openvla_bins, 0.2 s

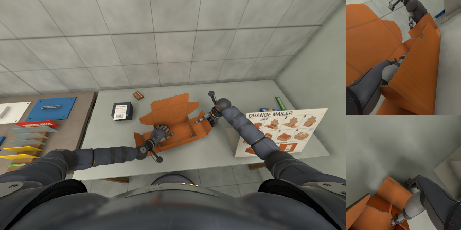R 185 49 787, -66 51 55, 68 9 73, 96, tips 16 -12 123, 21 106 124, 4 106 125, -13 107 122, -28 104 102. L -57 139 814, 22 14 97, -52 86 -1, 0, tips 64 -96 80, 23 -81 105, 4 -84 111, -13 -78 106, -32 -69 91. Base. Head 0 58. Camera 765, 0 -53 -85

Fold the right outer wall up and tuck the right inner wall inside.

128 128 128 128 128 128 255 128 128 128 128 128 128 128 128 128 128 128 128 128 128 128 128 128 128 128 128 128 0 128 128 128 128 128 128 128 128 128 128 128 128 128 128 128 128 128 128 128 128
